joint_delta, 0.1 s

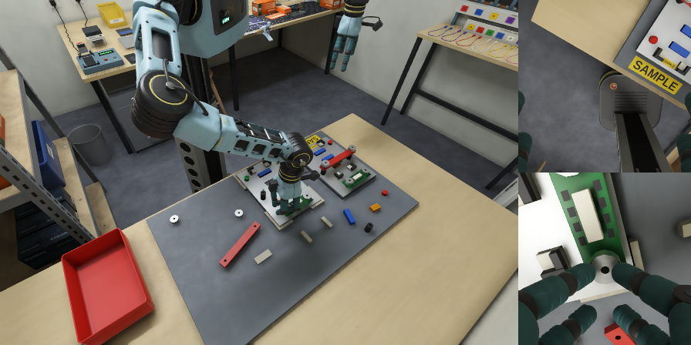R joints 63 57 -99 93 72 -65 88, 424 -310 76, -6 -6 -100, 69 -72 0, 11, tips 18 -14 131, 19 13 131, -19 14 131, -19 -14 131. L joints 96 52 -97 113 -87 87 -29, 436 183 315, 0 0 -100, 0 -100 0, 112, tips 19 66 131, 19 -66 131, -19 -66 131, -19 66 131. Torso joints 867. Base. Camera 550 -733 716, -29 60 -75, 91 42 -1

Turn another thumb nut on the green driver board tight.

R463497545488523492851505t500500500i500506502m500500499r500500499 L500499500499500500500500 B500500500
